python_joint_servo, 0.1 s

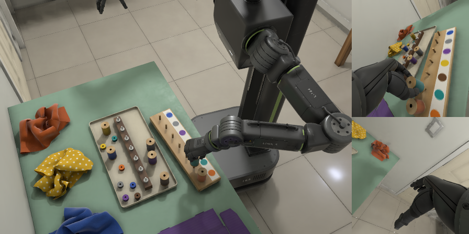R joints -18 127 22 119 91 -47 54, 494 -281 248, 0 0 -100, 100 0 0, 81, tips 13 -10 103, 18 89 104, 3 90 105, -11 90 102, -24 88 86. L joints 117 110 -120 131 82 -56 -3, 366 372 100, 0 0 -100, -91 42 0, 15, tips 13 -20 104, 13 -57 105, 6 -37 53, -8 -35 48, -18 -34 44. Torso joints 609. Base. Camera 594 910 1065, -18 -58 -79, -96 29 0
right.servo_j([-0.319, 2.221, 0.383, 2.083, 1.585, -0.815, 0.938])
right.gripper.move(0.081)
right.move_thumb(0.013, -0.010, 0.103)
right.move_index(0.018, 0.089, 0.104)
right.move_middle(0.003, 0.090, 0.105)
right.move_ring(-0.011, 0.090, 0.102)
right.move_little(-0.024, 0.088, 0.086)
left.servo_j([2.043, 1.928, -2.088, 2.278, 1.434, -0.977, -0.051])
left.gripper.move(0.015)
left.move_thumb(0.013, -0.020, 0.104)
left.move_index(0.013, -0.057, 0.105)
left.move_middle(0.006, -0.037, 0.053)
left.move_ring(-0.008, -0.035, 0.048)
left.move_little(-0.018, -0.034, 0.044)
torso.move(0.609)
base.move(0.000, 0.000, 0.000)

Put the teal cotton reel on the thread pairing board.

left.servo_j([2.034, 1.924, -2.104, 2.275, 1.420, -0.956, -0.048])
left.gripper.move(0.000)
left.move_thumb(0.014, -0.037, 0.100)
left.move_index(0.015, -0.040, 0.100)
left.move_middle(0.006, -0.037, 0.054)
left.move_ring(-0.008, -0.034, 0.048)
